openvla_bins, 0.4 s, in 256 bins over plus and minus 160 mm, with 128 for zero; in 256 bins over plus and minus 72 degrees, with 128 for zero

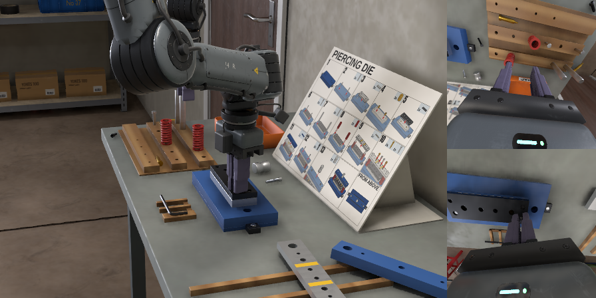R 28 69 1322, -1 93 36, 55 31 -78, 8. L -90 -135 1623, -1 94 35, -30 -34 89, 40. Base. Camera 605, 1 -94 -35

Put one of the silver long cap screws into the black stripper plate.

127 128 129 127 177 146 0 128 128 128 128 128 128 109 128 128 128
